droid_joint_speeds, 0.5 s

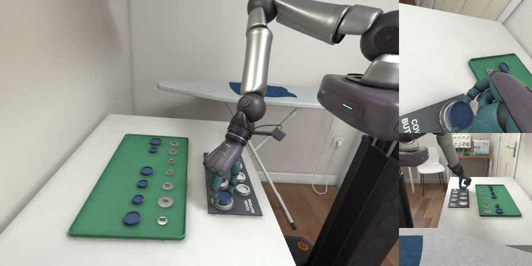R joints 43 81 42 120 11 -20 -87, 406 114 37, -9 9 -99, 72 69 0, 25, tips 15 19 125, 15 74 126, 6 45 63, -10 43 56, -22 42 51. Torso joints 781. Camera 492 576 433, -2 -90 -44, -100 -2 8

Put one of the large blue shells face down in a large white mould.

[0.00, 0.01, 0.00, -0.01, -0.02, -0.02, 0.00, 0.90, 0.000, -0.003, 0.001, 0.000, 0.003, 0.002, 0.000, 0.000, 0.000, 0.000, 0.000, 0.000, 0.000, 0.000, 0.000, 0.000]
